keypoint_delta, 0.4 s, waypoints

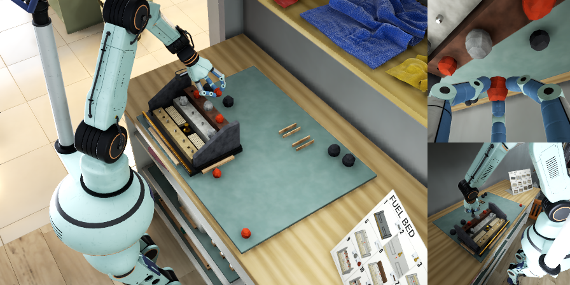R -50 1270 1488, 51 86 -5, 53 -26 81, 24, tips 0 -20 146, 16 9 146, -18 10 146. Base. Camera 1436, -3 72 69, 100 5 0

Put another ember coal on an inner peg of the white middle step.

R449498440506495500495503473t500507497i490494495m510494495 B500500500
